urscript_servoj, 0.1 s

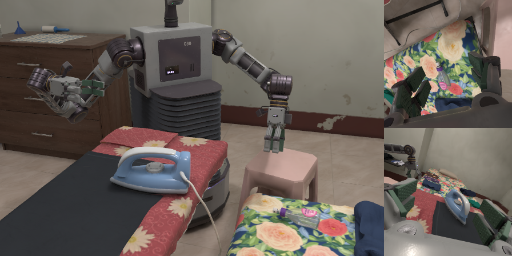R joints -26 33 62 125 -61 69 -54, 411 -475 418, 79 61 -7, 62 -78 12, 112. L joints 56 24 -48 83 -124 88 -100, 696 84 195, 25 -26 -93, -57 73 -36, 84. Torso joints 8. Camera 1624 -718 781, -82 42 -39, 46 89 -2
servoj([-0.4609, 0.5822, 1.0778, 2.1849, -1.0644, 1.2002, -0.9394]) # right
rq_move(0) # right
servoj([0.9830, 0.4161, -0.8293, 1.4458, -2.1654, 1.5318, -1.7527]) # left
rq_move(63) # left
set_torso([0.008])

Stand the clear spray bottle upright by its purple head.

servoj([-0.4609, 0.5809, 1.0770, 2.1847, -1.0642, 1.2006, -0.9410]) # right
servoj([1.0298, 0.3482, -0.9751, 1.3838, -2.3879, 1.4370, -1.8085]) # left
